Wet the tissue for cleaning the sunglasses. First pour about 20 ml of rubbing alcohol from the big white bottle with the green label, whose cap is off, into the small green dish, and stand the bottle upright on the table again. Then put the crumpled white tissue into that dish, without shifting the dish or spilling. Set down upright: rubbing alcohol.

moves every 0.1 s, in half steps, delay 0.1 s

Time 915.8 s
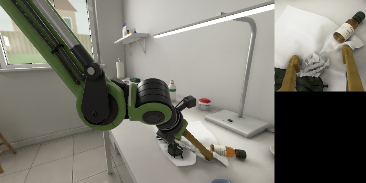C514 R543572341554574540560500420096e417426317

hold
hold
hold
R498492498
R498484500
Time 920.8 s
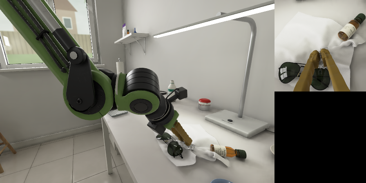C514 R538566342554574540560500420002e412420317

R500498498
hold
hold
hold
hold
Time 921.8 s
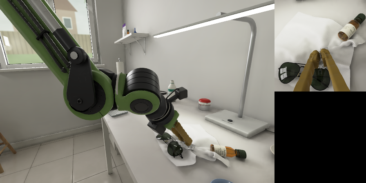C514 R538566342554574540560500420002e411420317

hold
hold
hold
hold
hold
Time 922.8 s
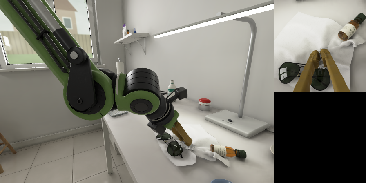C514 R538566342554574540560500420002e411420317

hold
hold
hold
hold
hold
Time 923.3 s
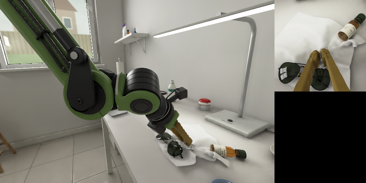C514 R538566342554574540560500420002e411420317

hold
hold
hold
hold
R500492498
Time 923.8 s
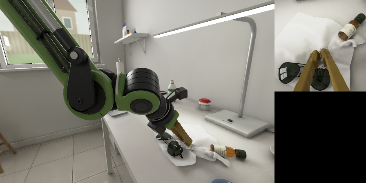C514 R538566342554574540560500420002e411420317

R500486498
R500482498
R500480498
R500480498
R500484498
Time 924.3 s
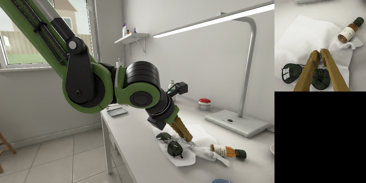C514 R538561342554574540560500420002e409417318

R500490498
hold
hold
hold
hold
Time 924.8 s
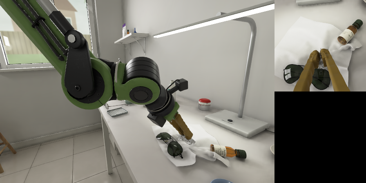C514 R538560342554574540560500420002e408417318

R497484497
R495466495
R491442496500498500500
R487428505
R475438534500496500500
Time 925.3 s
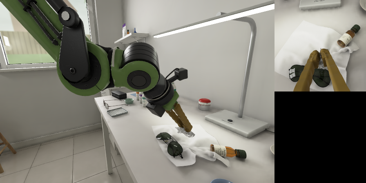C514 R536549343553574541561500420002e401410318

R463462567502492498500
R460486590503488497500
R458502597503488497500
R458510599504488499500
R456510600504486499500
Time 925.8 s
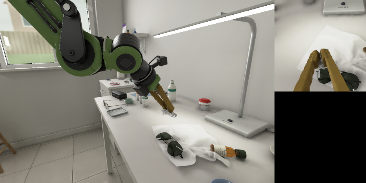C514 R525546366550573547568500426002e394406327

R458510597504486499500
R458510599502488500500
R456508600502488500500
R456508600503486497500
R458510597504486499500
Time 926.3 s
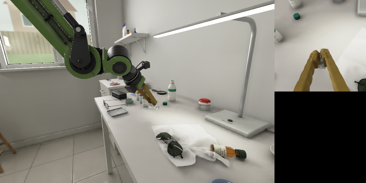C514 R514549394546571553576500435002e393405337

R458510597504488499500
R458510597504488499500
R458510599504486499500
R458510599504486499500
R458508597504488499500
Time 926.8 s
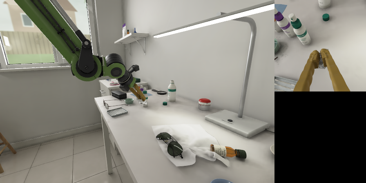C514 R503552422540569560583501444002e393407348

R458508597503488497500
R458508597503486497500
R460508590502488500500
R466506579502490500500
R474504559502492500500
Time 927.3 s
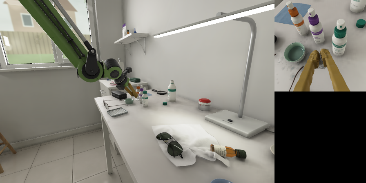C514 R492555448535568565588500453002e392410360

R484504538502494500500
R491500516
hold
hold
R500498498
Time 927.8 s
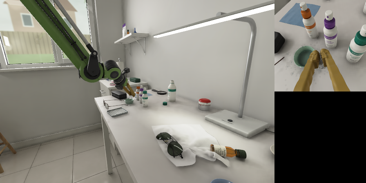C514 R490555453533567566589500455002e391411362

hold
hold
hold
R494500510
R487502523
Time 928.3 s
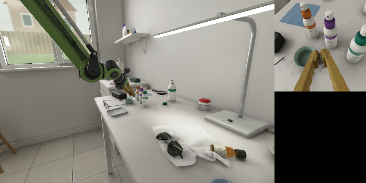C514 R489556454533567566589500455002e391411363

R476504540
R470508551
R473516547
R481524533
R489524517
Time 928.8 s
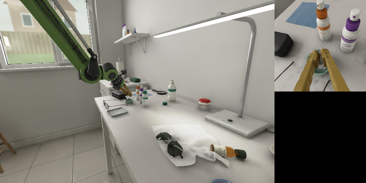C514 R483560465533567566589500455002e391414370

R495524505
R500518498
R502510498
R502508498
R499508496
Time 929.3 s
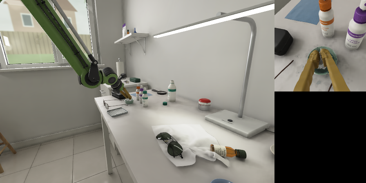C514 R482565466533567566589500455002e393417372

R500504498
R500500498
hold
hold
R500498498500500500516
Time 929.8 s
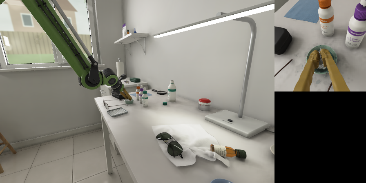C514 R482566466533567566589500455002e394417372

hold
hold
hold
hold
hold
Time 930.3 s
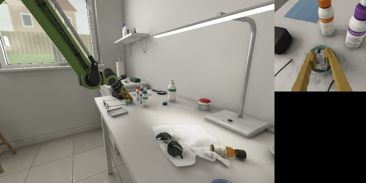C514 R482566466533567566589500455018e394417372

R500496498
R500488498
R499478496
R498468492
R496460491502500500522
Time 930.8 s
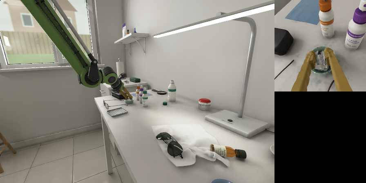C514 R482562466533567566589500455018e392415371

R492448483
R488438474
R485436468
R483442469
R489456476
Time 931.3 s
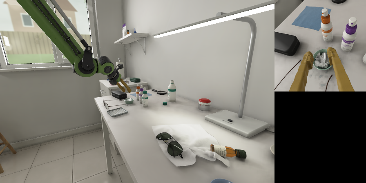C514 R479548460533567566589500455035e384406364

R492470481
R498486490
R499494496
hold
hold
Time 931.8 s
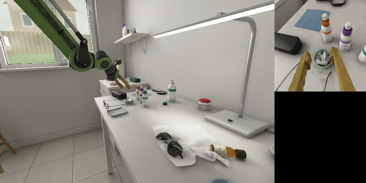C514 R478543457533567566589500455040e378402359

R501494484500502500503
R505492464500504500510
R512484442503506497500
R521478428507510494514
R537472426516514488500
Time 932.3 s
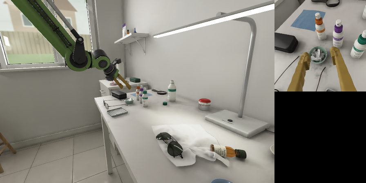C514 R480540446538565566587500451053e377399354

R552468436522516481500
R559470450524516478500
R559470461524516476500
R562472466523518475500
R563472468523518475500
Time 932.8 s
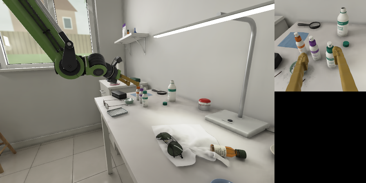C514 R496532433559540570578495438054e384402350

R564472464521520475500
R565474459520524477500
R565476451520526479500
R566480447518528480500
R567482440515530483500
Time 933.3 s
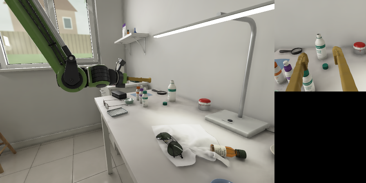C514 R514526422579513560561494421054e395410352

R561484440514530487500
R545490451509524492500
R526496468505514495500
R517496474503510497500
R519498473502510500500
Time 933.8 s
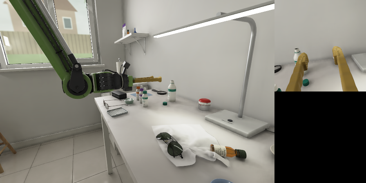C514 R524524411589504545545496411054e400414353

R515496476502508498500
R516496472503508497500
R518496471503506497500
R517494476503506495500
R517496476505510495500
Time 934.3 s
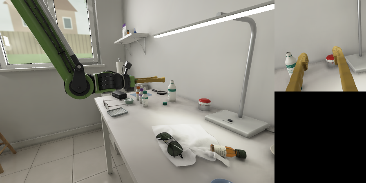C514 R528524407593502538538497407054e400414353

R528500459505516497500
R541502436504522499500
R549504424505530503500
R551508422506536507500
R549514422504536511500
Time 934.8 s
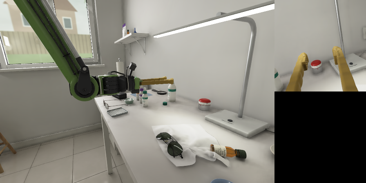C514 R539525393599502516516502401054e404417353

R545516423503536514500
R539520426502534518500
R536524429502534520500
R532526430503532524500
R529530434502528526500
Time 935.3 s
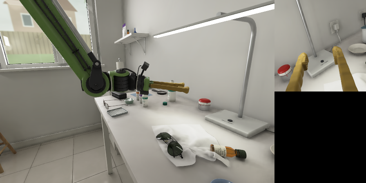C514 R548530374598516489488504401054e405418352

R523528438502526528500
R520530442502524530500
R519530445501522533500
R515530448503520532500
R512532452503518534500
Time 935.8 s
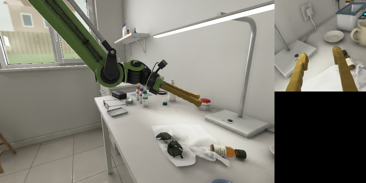C514 R555540357583545468464498407054e406418348

R511532457503516534500
R510530459505512534500
R508528461508510535500
R507528466508510537500
R505528468508508537500
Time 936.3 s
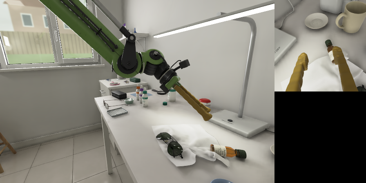C514 R557549347559571462456490411054e410421343

R504526471510504535500
R502522473512502534500
R503522475514502536500
R504520479516500535500
R504518481517498533500
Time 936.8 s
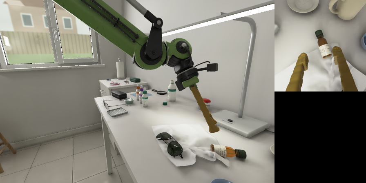C514 R558555341531590471458485410054e418428338

R502514483517498531500
R502512483519496531500
R501512485521494530500
R503510485523492530500
R507508486523490530500
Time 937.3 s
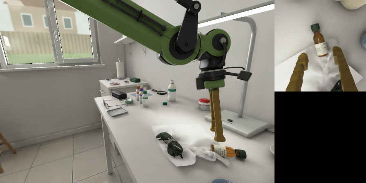C514 R559559337504599489467491406054e428440331

R519508482522492524500
R533512481520494518500
R539514479515496513500
R537512482
R526506488
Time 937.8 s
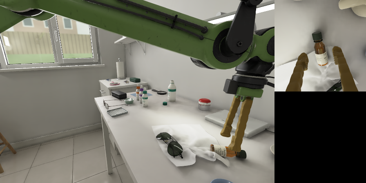C514 R567562332488599504472501404054e439461324

R511502494
hold
hold
hold
hold
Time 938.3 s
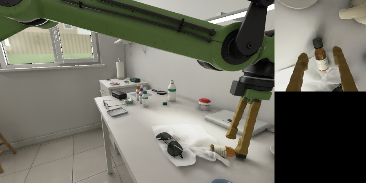C514 R569563332488599504472501404054e440463324

R505506497500500500497
R511514496500500500493
R515522495
R513522495
R509522496
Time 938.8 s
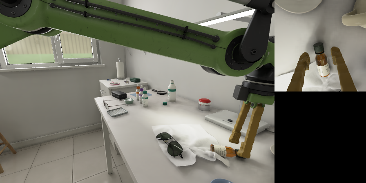C514 R572566331488599504472500404047e442467324

R505520497
R502518498
R500514498
R500506498
hold
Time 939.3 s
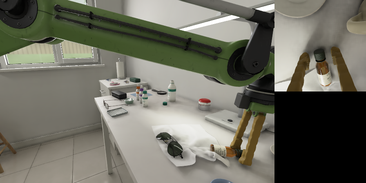C514 R573571331488599504472500404047e443473324

hold
R500498498500500500468
R500498498
hold
hold
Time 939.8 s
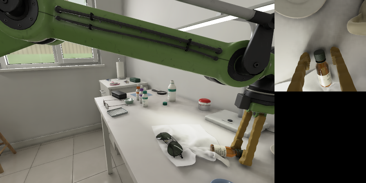C514 R573571331488599504472500404038e443473324

hold
hold
hold
hold
R498498498500500500493
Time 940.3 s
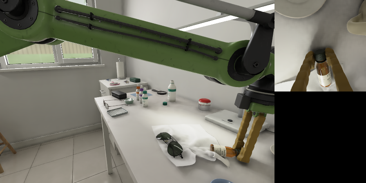C514 R573571331488599504472500404021e443473324

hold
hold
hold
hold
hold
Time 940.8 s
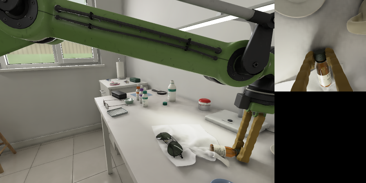C514 R573571331488599504472500404021e443472324

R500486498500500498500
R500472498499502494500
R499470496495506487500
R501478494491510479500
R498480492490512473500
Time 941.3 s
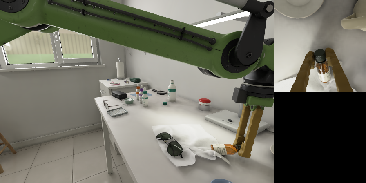C514 R573567330495600501469500405022e441465324

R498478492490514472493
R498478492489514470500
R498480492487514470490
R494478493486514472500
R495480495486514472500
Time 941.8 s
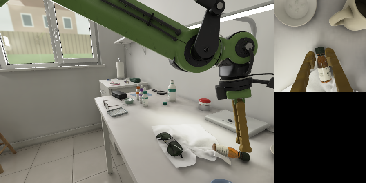C514 R572561329524596488456500410016e428441327

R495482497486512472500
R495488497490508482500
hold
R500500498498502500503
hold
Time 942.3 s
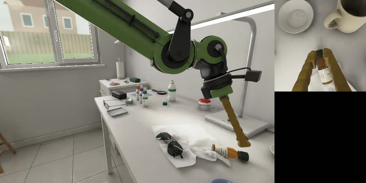C514 R571559328536591479450499414012e424435330

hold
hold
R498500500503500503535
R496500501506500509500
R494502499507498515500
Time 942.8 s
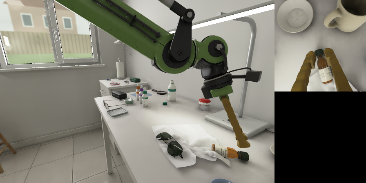C514 R571559329533592480450499414027e425436330

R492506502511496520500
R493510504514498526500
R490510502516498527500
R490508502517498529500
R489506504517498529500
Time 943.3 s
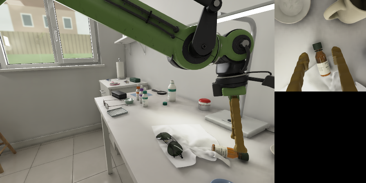C514 R569561330510599493452499412050e431445326

R489508506517496529500
R489508504517496529500
R490508502516498527500
R492506502515498523500
R492502502510498516500
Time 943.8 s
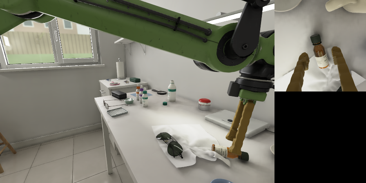C514 R567563331487599506454499411050e438459323

R496502501506500511500
R496500501503500505500
hold
hold
hold
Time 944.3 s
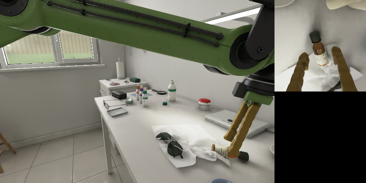C514 R566564332480597510455500411050e441467322

hold
hold
R500510498500500500496
R498520498500500500494
R498524500
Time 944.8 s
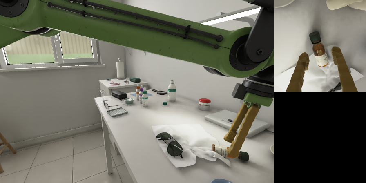C514 R566565332480597510455500411049e442468322

R498520500
R498518498
R496514499
R496510501
R498508500
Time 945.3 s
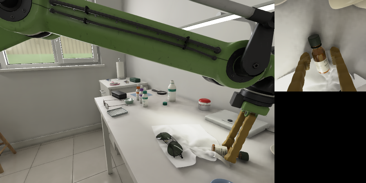C514 R565571332480597510455500411044e442470322

R498504498
hold
hold
R500500498502500500490
R500498498502500500490
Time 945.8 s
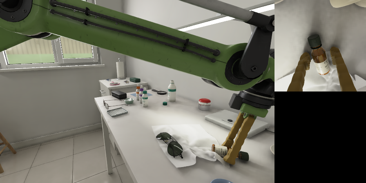C514 R565572332480597510455500411044e442470322

R500498498500500500490
hold
R500500498500500500484
R500498498
hold
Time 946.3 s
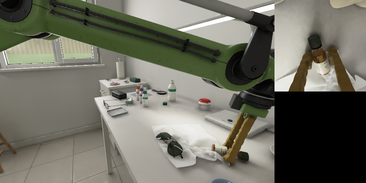C514 R565572332480597510455500411034e442470322

hold
hold
hold
R500498498500500500493
hold
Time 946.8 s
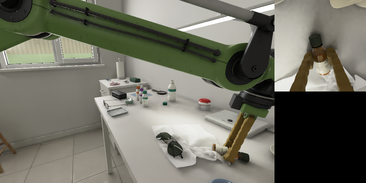C514 R565572332480597510455500411027e442470322

hold
hold
R500486498500500498500
R500474498497502495500
R499476496493506487500
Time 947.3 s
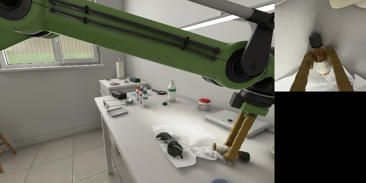C514 R565569332482598509454500411027e441467323

R501484496488508480500
R501486496485510477500
R501486496484510473500
R501486494484510473500
R501484494484510473500
